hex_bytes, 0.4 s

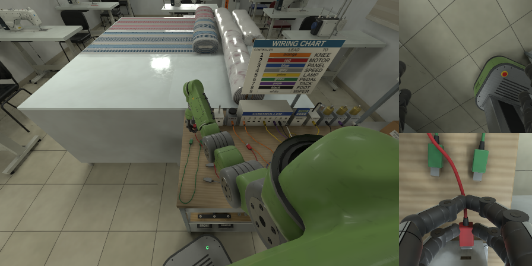R -27 661 591, 0 100 -6, -100 0 0, 0, tips 19 -4 146, 18 5 146, -18 14 146, -18 -13 146. L -565 689 -97, 0 100 0, 61 0 79, 126, tips 18 74 147, 18 -74 147, -18 -74 147, -18 74 147. Base. Head -30 50. Camera 715, 0 76 64, 100 0 0

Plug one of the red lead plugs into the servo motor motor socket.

7CE7FF814800800800FFD800800800800800800800800800800800800800800800800800800000800800800800800800800800800800800800800800800800800
